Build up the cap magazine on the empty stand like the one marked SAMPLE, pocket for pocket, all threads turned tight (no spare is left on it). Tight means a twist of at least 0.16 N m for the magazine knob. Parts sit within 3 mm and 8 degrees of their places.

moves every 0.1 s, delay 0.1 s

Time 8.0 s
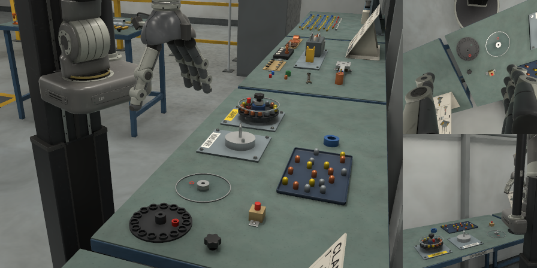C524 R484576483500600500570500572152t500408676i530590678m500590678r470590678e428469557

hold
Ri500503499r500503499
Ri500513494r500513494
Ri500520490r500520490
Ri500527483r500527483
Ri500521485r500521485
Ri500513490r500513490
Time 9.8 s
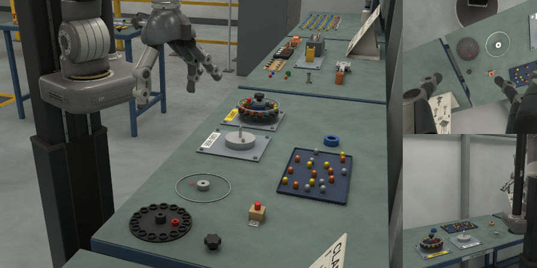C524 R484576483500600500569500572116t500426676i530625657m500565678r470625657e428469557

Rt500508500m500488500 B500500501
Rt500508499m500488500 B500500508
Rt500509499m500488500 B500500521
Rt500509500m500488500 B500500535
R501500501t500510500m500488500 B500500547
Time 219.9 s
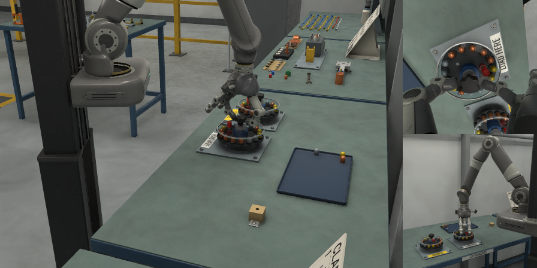C524 R535641599498600502426497567047t500463657i530624657m500534660r470624657e488486587

R500500500500490500500
hold
hold
R500500500501500500500t500503500m500496500
Rt500511500m500488500
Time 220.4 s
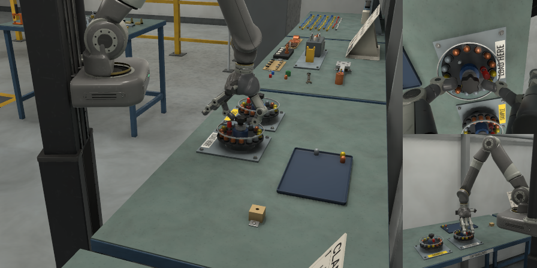C524 R535641599497600502418497557047t500464657i530624657m500534660r470624657e489486585

R500500500500500500500m500488500
Rt500505500m500497500
Rt500501499i500498502m500497498r500498502
Rt500506497i500494506m500489494r500494505
Rt500511495i500493506m500482490r500493506
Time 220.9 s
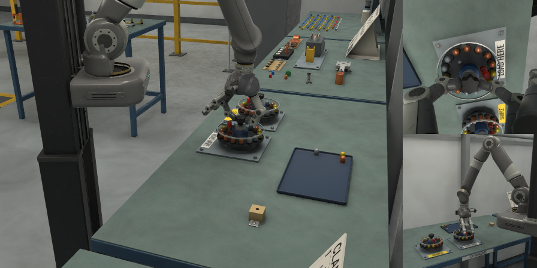C524 R535641599497600502417497556032t500471657i530624658m500526660r470623658e489486585

R500499500500501500500i500492506m500482490r500492506
R500499500500510500500t500512495i500492506m500480491r500492506
R500499500500521500500t500512495i500492506r500492506
R500499500500533500500i500492505r500492505e497499512
R500499500500543500500t500512495i500492505r500492505
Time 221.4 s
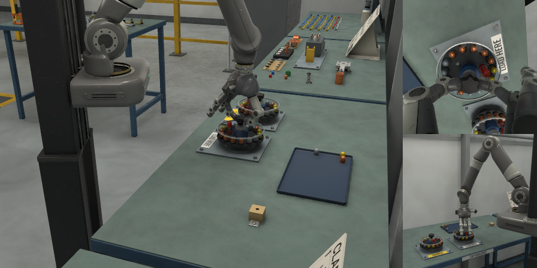C524 R535641599498600503433497574028t500473657i530611668m500525659r470611667e488486586

R500499500500547500500i500492505r500492505
R500499500500548500500i500492505r500492505
R500500500500549500500m500480490r500492504
R500500500500549500500e494501520
R500499500500549500500r500495502
